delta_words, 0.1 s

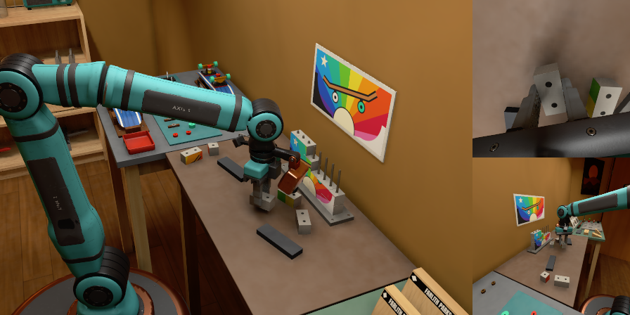R 63 760 1015, 0 100 0, 53 0 85, 29. Camera 801, 0 53 85, 100 0 0

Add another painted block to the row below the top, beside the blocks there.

R right 18 up 28 away 4 ccw 20 close 29
